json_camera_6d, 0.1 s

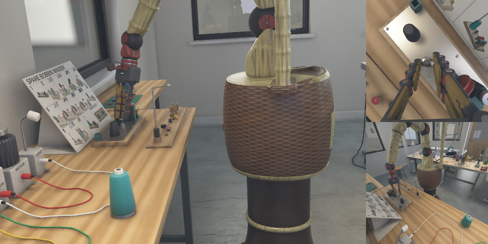R -227 -31 1585, -13 99 6, -73 -14 67, 24. Base. Camera 471, -7 -96 -28
{"arm": {"position": [-0.227, -0.031, 1.585], "rotation": [-0.674, -0.047, -0.737, -0.727, -0.138, 0.673], "gripper": 0.024}, "base": [0.000, 0.000, 0.000]}

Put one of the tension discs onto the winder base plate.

{"arm": {"position": [-0.226, -0.027, 1.587], "rotation": [-0.674, -0.048, -0.737, -0.727, -0.138, 0.673], "gripper": 0.018}, "base": [0.000, 0.000, 0.000]}
